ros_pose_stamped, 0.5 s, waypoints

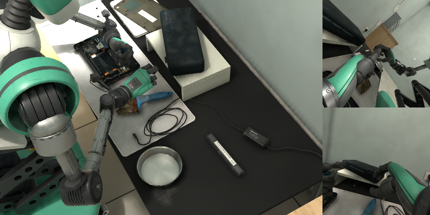R 534 52 146, 57 48 -67, 79 -7 61, 32, tips 15 23 125, 24 70 125, 6 70 125, -10 40 66, -21 39 59. L 468 170 130, -67 -74 4, -74 67 -2, 0, tips 67 -94 80, 23 -42 60, 6 -41 60, -12 -35 47, -29 -43 56. Camera 126 -988 1412, 24 56 -79, 88 -47 -6
right_pose: {position: {x: 0.5335, y: 0.0522, z: 0.1464}, orientation: {x: 0.610, y: 0.680, z: 0.404, w: 0.054}}
right_gripper: {position: 0.0320}
right_thumb: {thumb_x: 0.0146, thumb_y: 0.0231, thumb_z: 0.1246}
right_index: {index_x: 0.0236, index_y: 0.0699, index_z: 0.1252}
right_middle: {middle_x: 0.0059, middle_y: 0.0704, middle_z: 0.1248}
right_ring: {ring_x: -0.0097, ring_y: 0.0405, ring_z: 0.0659}
right_little: {little_x: -0.0214, little_y: 0.0388, little_z: 0.0594}
left_pose: {position: {x: 0.4677, y: 0.1702, z: 0.1302}, orientation: {x: 0.273, y: -0.638, z: 0.299, w: 0.655}}
left_gripper: {position: 0.0000}
left_thumb: {thumb_x: 0.0671, thumb_y: -0.0945, thumb_z: 0.0796}
left_index: {index_x: 0.0226, index_y: -0.0419, index_z: 0.0600}
left_middle: {middle_x: 0.0055, middle_y: -0.0409, middle_z: 0.0604}
left_ring: {ring_x: -0.0119, ring_y: -0.0352, ring_z: 0.0472}
left_little: {little_x: -0.0286, little_y: -0.0430, little_z: 0.0561}

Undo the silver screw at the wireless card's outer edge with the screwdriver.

right_pose: {position: {x: 0.5339, y: 0.0524, z: 0.1452}, orientation: {x: 0.610, y: 0.680, z: 0.403, w: 0.053}}
right_gripper: {position: 0.0316}
right_thumb: {thumb_x: 0.0150, thumb_y: 0.0229, thumb_z: 0.1239}
right_index: {index_x: 0.0235, index_y: 0.0695, index_z: 0.1255}
right_little: {little_x: -0.0213, little_y: 0.0389, little_z: 0.0591}
left_pose: {position: {x: 0.4788, y: 0.1603, z: 0.1241}, orientation: {x: 0.339, y: -0.598, z: 0.366, w: 0.627}}
left_thumb: {thumb_x: 0.0650, thumb_y: -0.0957, thumb_z: 0.0795}
left_index: {index_x: 0.0227, index_y: -0.0445, index_z: 0.0559}
left_middle: {middle_x: 0.0052, middle_y: -0.0436, middle_z: 0.0557}
left_ring: {ring_x: -0.0119, ring_y: -0.0371, ring_z: 0.0464}
left_little: {little_x: -0.0287, little_y: -0.0439, little_z: 0.0547}
